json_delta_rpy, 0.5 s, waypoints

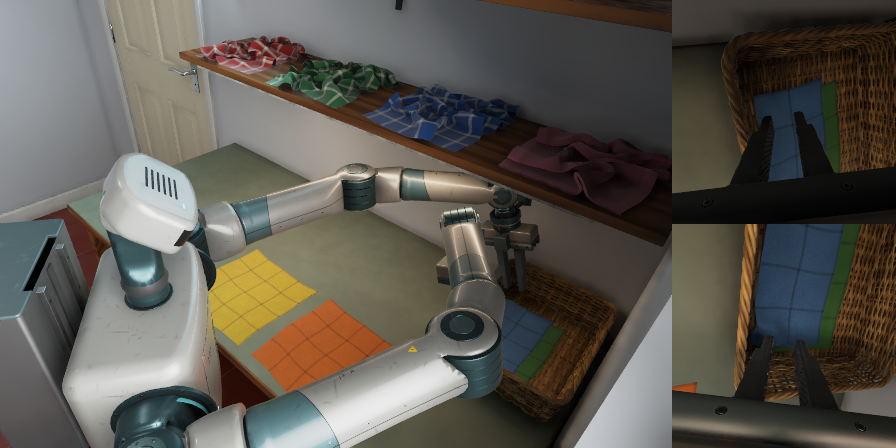R 695 65 876, 24 -26 -94, 54 -76 35, 27. L 858 180 876, 25 -26 -93, 54 -76 36, 27. Base. Camera 208 -545 1647, 20 79 -58, 98 -21 4

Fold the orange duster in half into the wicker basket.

{"right": {"position": {"x": -9.5, "y": 6.9, "z": 37.1}, "rotation": {"roll": -6.0, "pitch": -8.0, "yaw": 1.8}}, "left": {"position": {"x": -10.3, "y": 7.6, "z": 36.9}, "rotation": {"roll": -10.8, "pitch": -7.2, "yaw": 0.4}}}
